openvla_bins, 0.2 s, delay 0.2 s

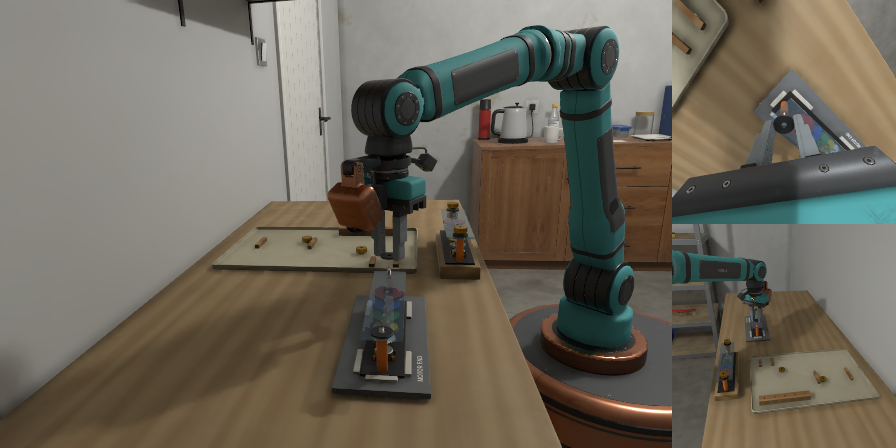R 86 42 755, 5 96 28, 74 15 -65, 27. Camera 1160, -5 -96 -27

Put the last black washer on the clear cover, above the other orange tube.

128 132 129 128 128 128 0
